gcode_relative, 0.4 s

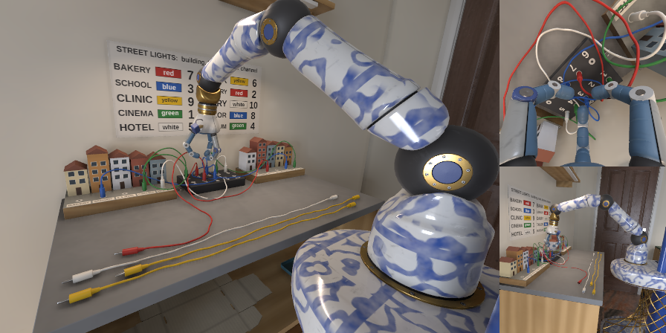R 662 92 109, 12 2 -99, 96 27 12, 29, tips 0 -23 133, 20 11 133, -20 12 133. Base. Camera -41 406 279, 79 -57 -25, -57 -82 4

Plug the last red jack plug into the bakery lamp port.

G91 G1 X-55.0 Y51.0 Z34.5 A4.7 B3.6 C-21.9 S29.9
